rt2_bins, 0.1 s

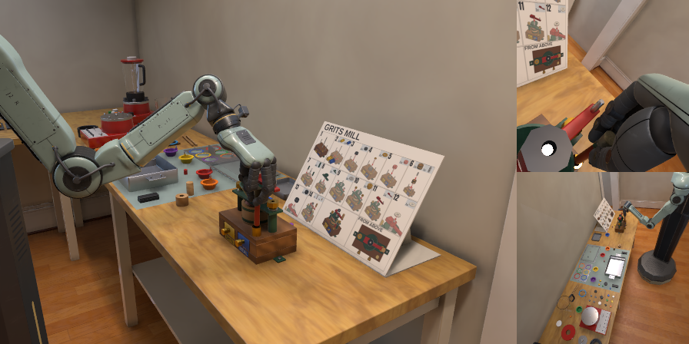R 68 -576 946, -1 -1 -100, -77 -63 1, 4, tips 19 43 149, 31 67 151, 8 66 150, -13 52 68. Base. Camera -849 -451 1327, 94 -13 -33, -14 -99 0

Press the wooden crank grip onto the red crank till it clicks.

0 128 128 127 128 128 128 254 128 128 128 128 128 128 128 128 128 128 128 128 128 128 128
